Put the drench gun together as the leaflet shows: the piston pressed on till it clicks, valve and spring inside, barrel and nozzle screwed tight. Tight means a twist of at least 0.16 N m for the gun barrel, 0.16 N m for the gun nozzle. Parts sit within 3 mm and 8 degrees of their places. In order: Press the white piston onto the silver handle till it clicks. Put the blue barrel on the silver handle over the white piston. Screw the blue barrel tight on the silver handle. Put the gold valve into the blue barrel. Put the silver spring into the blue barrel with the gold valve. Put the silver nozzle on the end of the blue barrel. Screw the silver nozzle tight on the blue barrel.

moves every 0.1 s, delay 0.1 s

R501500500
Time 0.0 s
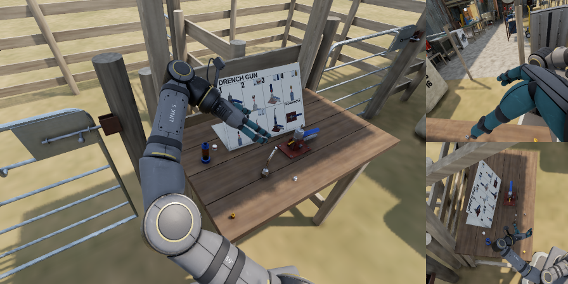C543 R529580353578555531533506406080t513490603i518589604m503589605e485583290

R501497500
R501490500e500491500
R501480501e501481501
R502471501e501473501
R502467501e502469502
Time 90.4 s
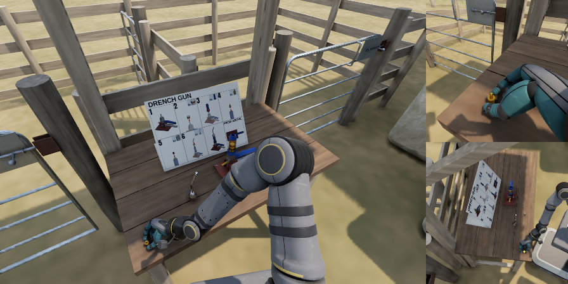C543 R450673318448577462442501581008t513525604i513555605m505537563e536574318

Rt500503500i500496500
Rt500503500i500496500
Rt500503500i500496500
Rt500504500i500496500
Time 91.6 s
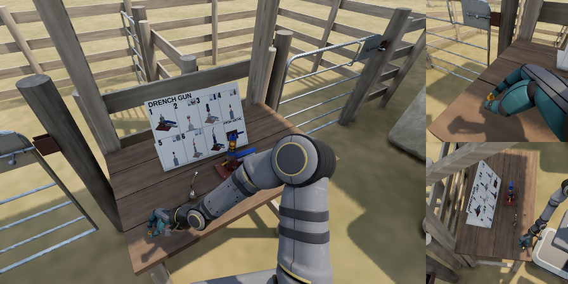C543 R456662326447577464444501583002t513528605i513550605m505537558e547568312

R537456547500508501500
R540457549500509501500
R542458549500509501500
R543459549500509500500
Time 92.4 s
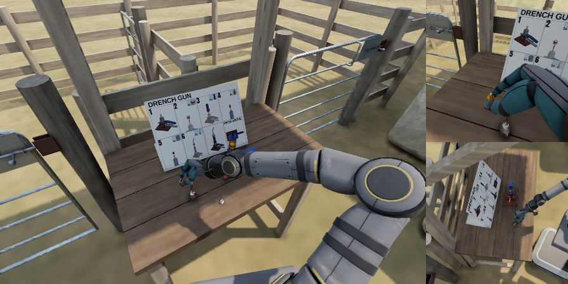C543 R481636357441577476462500593002t513528605i513550605m506537557e577573299

R549470550500509500500
R549472551500508501500
R550475551500508501500
R551478551500508500500
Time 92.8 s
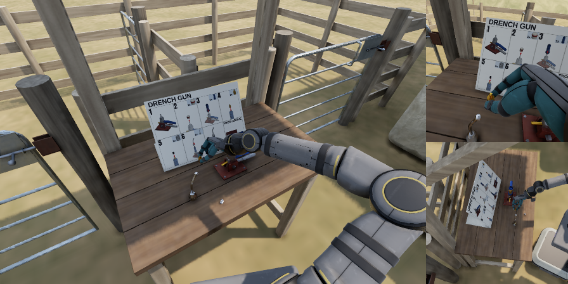C543 R496627374439577481471500596002t513528605i513550605m506537557e582578298

R551481551500507500500
R550485550500507500500t501505499i500496499m500500499
R547490547500506500500
R542495541500505500500
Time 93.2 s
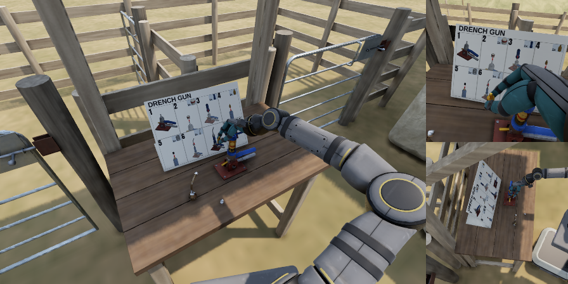C543 R512621390437577485478500598002t513529605i513550606m506537557e583583301

R533501532
R525506523e500516511
R514506513e501512507
Re501507503
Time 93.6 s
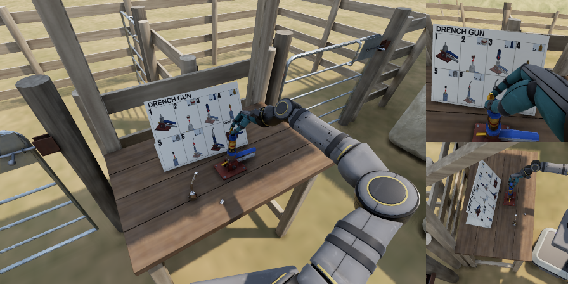C543 R521622399437577487480501598002t513529605i513550606m506537556e583588305

R502501502
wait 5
R499500500
hold
hold
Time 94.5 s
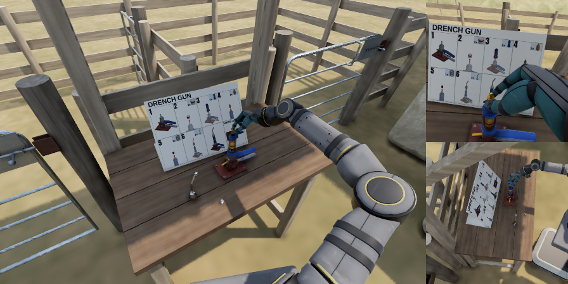C543 R522623399437577487481500598002t513529605i513550606m506537556e583588306

hold
R500500500501500500500
R500501499502500500500
R501502499
R501503500502500501500
R501504500
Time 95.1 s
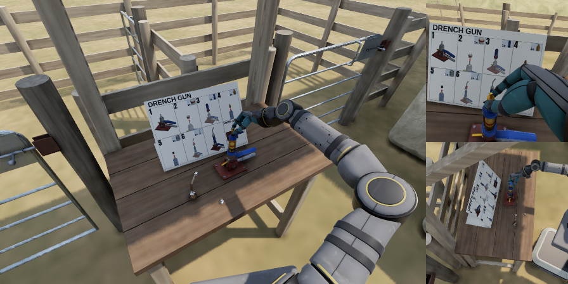C543 R522623399437577488480499598002t513529605i513550606m506537556e583588305

R500504500
R500504500
R500504500
R500504500
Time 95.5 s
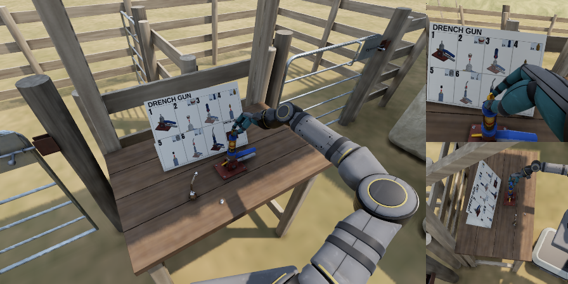C543 R522624399436576489481498598002t513529605i513550606m506537556e584589305

R500505500
R500505500
R500504500
hold
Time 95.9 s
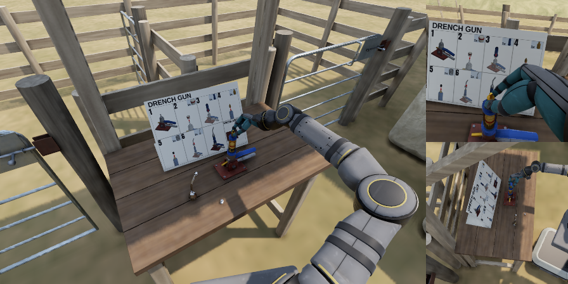C543 R522626399436576489481498598002t513529605i513550606m506537556e584590305

R500501500
hold
hold
Rt500502499i500498499
R500500500499501499500t499500500i500499500
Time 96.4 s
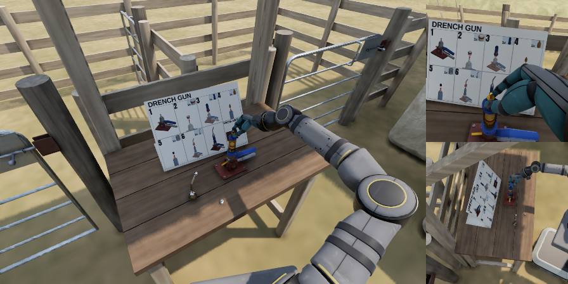C543 R522626399436576489481498598002t513528605i513550606m506537556e584590305

Rt500499500i500501500
R500500500500500500500t500498500i500502500
R500500501500500500500t501498500i500503500
R501499501t500497500i499503500
